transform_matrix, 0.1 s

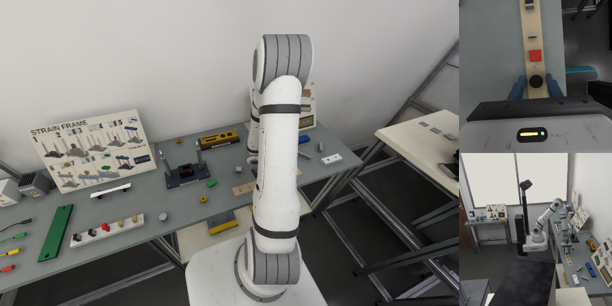R 381 -198 30, 0 -38 -92, -100 0 0, 43. Base. Camera -2 124 734, 63 -22 -75, -33 -94 0
matrix: 0.005 -1.000 -0.002 0.381 -0.924 -0.004 -0.382 -0.198 0.382 0.004 -0.924 0.030; gripper: 0.043
base: 0.000 0.000 0.000

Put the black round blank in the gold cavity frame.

matrix: 0.005 -1.000 -0.002 0.381 -0.924 -0.004 -0.383 -0.198 0.383 0.004 -0.924 0.030; gripper: 0.039
